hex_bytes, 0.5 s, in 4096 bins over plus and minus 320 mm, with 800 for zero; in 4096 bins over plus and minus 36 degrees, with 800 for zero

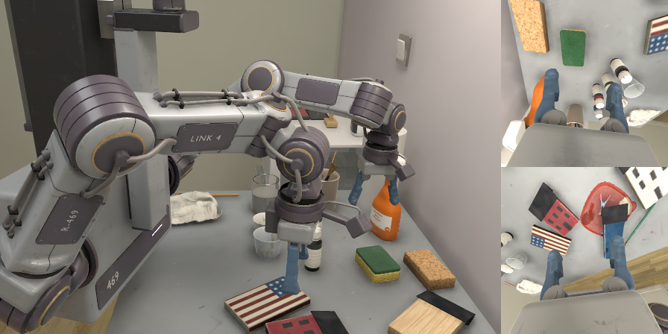R 73 399 558, 0 100 0, -25 0 -97, 72. L 265 438 859, 0 100 0, -100 0 -6, 72. Base. Camera 1381, 1 40 92, 100 -2 0

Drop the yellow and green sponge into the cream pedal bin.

8008008008008008000007EE74E9E38107FB678000800800800
